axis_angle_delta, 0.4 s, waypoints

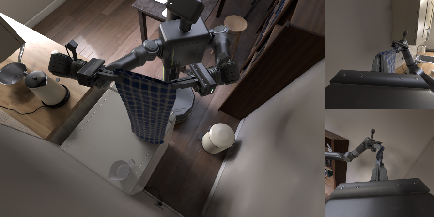R 485 -407 617, 44 90 -4, 83 -39 41, 2. L 567 -236 634, 6 -99 13, -98 -8 -17, 3. Camera 836 -354 1103, -38 11 -92, 25 97 1

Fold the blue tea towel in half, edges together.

right position: -3.7 2.2 -1.5; rotation: -0.33 0.18 0.93 3.9; gripper: 0.0
left position: -3.6 2.2 -1.5; rotation: 0.19 -0.11 -0.98 9.4; gripper: 0.0
